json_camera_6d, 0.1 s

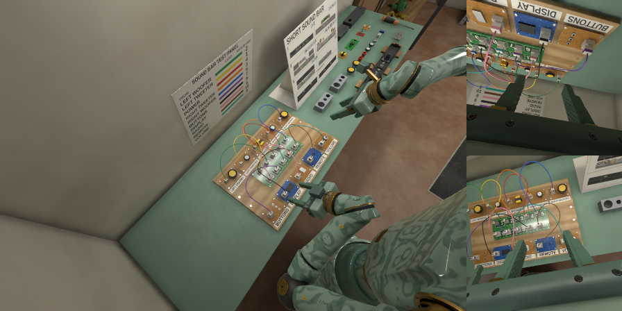R 356 -153 707, -35 15 92, 62 -70 35, 60. L 222 128 730, -52 -7 85, -64 69 -34, 60. Base. Camera 869, -6 -49 -87
{"right": {"position": [0.356, -0.153, 0.707], "rotation": [-0.698, -0.700, -0.153, 0.624, -0.699, 0.349], "gripper": 0.060}, "left": {"position": [0.222, 0.128, 0.730], "rotation": [0.567, 0.718, 0.404, -0.637, 0.693, -0.337], "gripper": 0.060}, "base": [0.000, 0.000, 0.000]}

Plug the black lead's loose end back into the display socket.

{"done": true}
